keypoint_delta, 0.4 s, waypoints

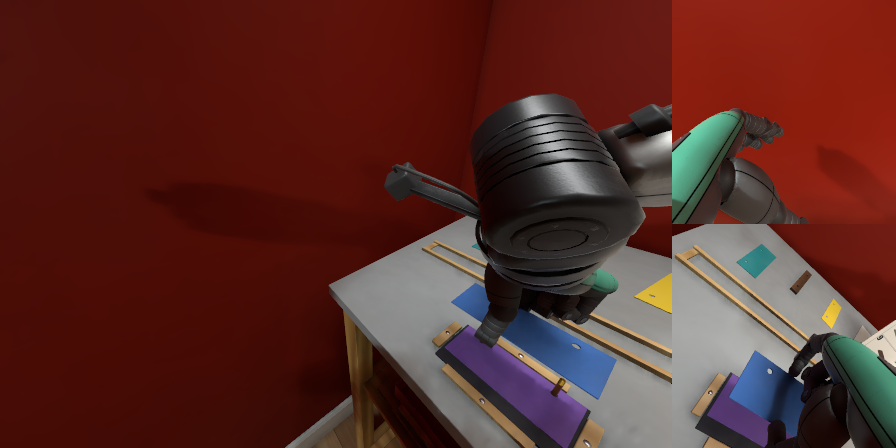R 176 234 178, 1 100 -1, 84 0 55, 31, tips 15 16 108, 16 79 109, 6 45 63, -10 43 56, -22 42 50. L -303 -14 145, 55 57 62, 79 -9 -61, 96, tips 15 12 123, 21 -106 124, 4 -106 125, -13 -107 122, -28 -104 102. Base. Head 13 6. Camera 319, -4 46 89, 100 9 0

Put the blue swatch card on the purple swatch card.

R500522501513501508487501491t500507498i501493499m500500500r500500500l500500500 L500500499501499501500499501
